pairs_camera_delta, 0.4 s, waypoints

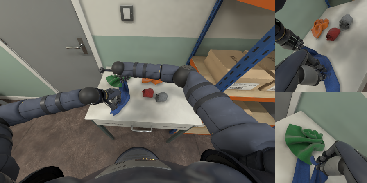R -111 -83 688, 0 60 80, 0 -80 60, 0, tips 14 41 125, 22 52 126, 2 50 126, -13 47 122, -28 49 109. L -122 67 570, 2 60 80, -51 70 -51, 0, tips 14 -39 125, 22 -51 126, 4 -50 125, -13 -47 122, -28 -49 109. Base. Head -5 52. Camera 1406, 0 -62 -79

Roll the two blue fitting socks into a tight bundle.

R: position x=-9 y=+22 z=+29 rotation rx=+0.1 ry=+0.0 rz=+0.0 thumb thumb_x=+6 thumb_y=+39 thumb_z=-21 index index_x=-3 index_y=-23 index_z=-11 middle middle_x=+3 middle_y=-10 middle_z=-5 ring ring_x=+0 ring_y=+0 ring_z=+0 little little_x=+0 little_y=+0 little_z=+0 | L: position x=-9 y=+23 z=+29 rotation rx=+0.0 ry=+0.0 rz=-0.1 thumb thumb_x=+6 thumb_y=-39 thumb_z=-21 index index_x=-3 index_y=+23 index_z=-11 middle middle_x=+2 middle_y=+11 middle_z=-5 ring ring_x=+0 ring_y=+0 ring_z=+0 little little_x=+0 little_y=+0 little_z=+0 | base forward=+0 left=+0 turn_left=+0.0 | head pan=+0.1 tilt=+0.0
